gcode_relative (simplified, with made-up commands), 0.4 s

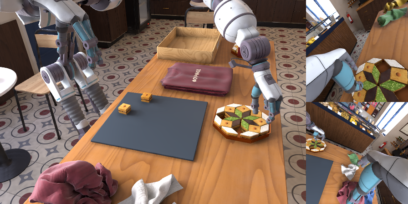R 573 -391 406, 0 0 -100, 100 0 0, 119, tips 21 -14 152, 30 130 154, 6 130 155. L 953 103 66, 0 1 -100, -88 47 1, 28, tips 21 -24 153, 22 -92 155, 8 -54 93. Base. Camera 1122 -764 652, -53 65 -54, 79 61 -5

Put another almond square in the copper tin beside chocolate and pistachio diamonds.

T2 G91 G1 X-70.0 Y-12.4 Z11.5 A0.1 B-0.2 C-7.1 S29.1
